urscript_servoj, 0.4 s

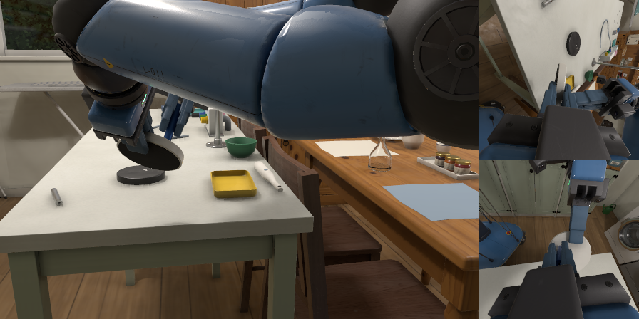R joints 7 47 36 52 -104 -133, 631 -107 157, -21 80 -56, 81 46 35, 11. L joints -13 25 76 39 -69 22, 650 -51 143, 34 -68 -65, 6 -67 74, 15. Torso joints 765. Camera 287 417 266, 39 -88 -26, -91 -41 0
servoj([0.1163, 0.8174, 0.6347, 0.9157, -1.8074, -2.3276]) # right
rq_move(225) # right
servoj([-0.2290, 0.4373, 1.3206, 0.6777, -1.2048, 0.3782]) # left
rq_move(215) # left
set_torso([0.765])

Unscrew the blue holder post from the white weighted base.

servoj([0.0861, 0.8997, 0.5333, 0.7885, -1.8420, -2.9073]) # right
rq_move(255) # right
servoj([-0.2247, 0.4317, 1.3328, 0.6922, -1.2082, 0.3735]) # left
rq_move(255) # left
